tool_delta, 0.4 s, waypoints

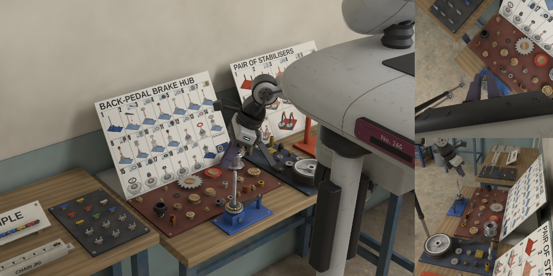R 52 763 1311, -42 91 -3, -7 0 100, 14. Camera 948, 0 47 88, 100 -1 0

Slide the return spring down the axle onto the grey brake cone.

R475492495500500500495
